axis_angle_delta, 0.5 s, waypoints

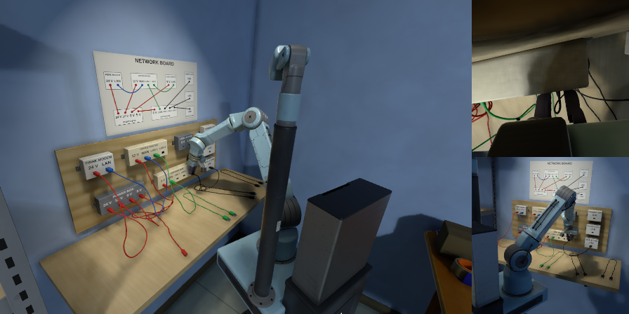R 630 131 977, 29 12 -95, 38 -93 -1, 16. Base. Camera -395 556 1496, 76 -54 -36, -56 -83 6

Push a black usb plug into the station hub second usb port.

position: -0.5 0.0 0.5; gripper: 3.1
base: 0.0 0.0 0.0
